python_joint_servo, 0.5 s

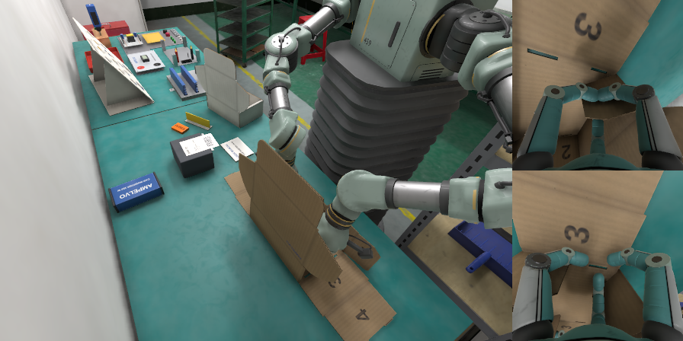R joints 72 -18 -108 59 -124 85 57, 426 183 12, 0 0 -100, -100 -1 0, 31, tips 0 -23 132, 20 12 133, -20 13 133. L joints 79 70 -117 115 -152 63 121, 430 412 36, 33 10 -94, 27 94 20, 1, tips 0 7 130, 5 -3 130, -11 -6 133. Torso joints 412. Base. Camera 648 645 655, -21 -66 -72, -96 27 3
right.servo_j([1.255, -0.322, -1.880, 1.033, -2.156, 1.475, 0.988])
right.gripper.move(0.031)
right.move_thumb(0.000, -0.023, 0.132)
right.move_index(0.020, 0.012, 0.133)
right.move_middle(-0.020, 0.013, 0.133)
left.servo_j([1.379, 1.217, -2.042, 2.003, -2.660, 1.099, 2.108])
left.gripper.move(0.001)
left.move_thumb(0.000, 0.007, 0.130)
left.move_index(0.005, -0.003, 0.130)
left.move_middle(-0.011, -0.006, 0.133)
torso.move(0.412)
base.move(0.000, 0.000, 0.000)

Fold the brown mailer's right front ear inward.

right.servo_j([1.312, -0.107, -1.865, 1.382, -2.221, 1.504, 1.270])
right.move_thumb(0.000, -0.023, 0.133)
right.move_index(0.021, 0.012, 0.133)
right.move_middle(-0.020, 0.012, 0.133)
left.servo_j([1.370, 1.212, -2.044, 1.989, -2.656, 1.084, 2.110])
left.move_thumb(0.000, -0.005, 0.123)
left.move_index(-0.010, 0.006, 0.117)
left.move_middle(0.009, 0.005, 0.117)
